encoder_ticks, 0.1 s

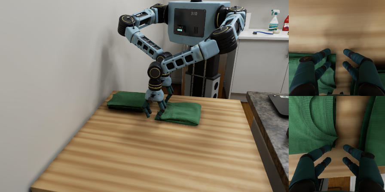R joints 84 10 -117 100 -103 65 -20, 352 8 889, 1 -2 -100, 43 -90 3, 30, tips 19 -24 131, 19 23 131, -19 23 131, -19 -23 131. L joints 80 19 -109 73 -93 64 -9, 517 83 889, 1 -3 -100, 43 -90 3, 30, tips 18 23 131, 19 -23 131, -19 -23 131, -19 23 131. Torso joints 805. Base. Camera 1239 678 1425, -67 -61 -43, -67 75 -2
3004,2160,711,3190,877,2785,1817,30,19,-24,131,19,23,131,-19,23,131,-19,-23,131,2956,2266,806,2873,993,2776,1950,30,18,23,131,19,-23,131,-19,-23,131,-19,23,131,805,0,0,2048

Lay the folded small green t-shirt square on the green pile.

3012,2174,705,3197,876,2791,1809,30,19,-23,131,19,23,131,-19,23,131,-19,-23,131,2951,2244,812,2850,993,2769,1949,30,18,23,132,19,-23,131,-19,-23,131,-19,23,131,805,0,0,2048
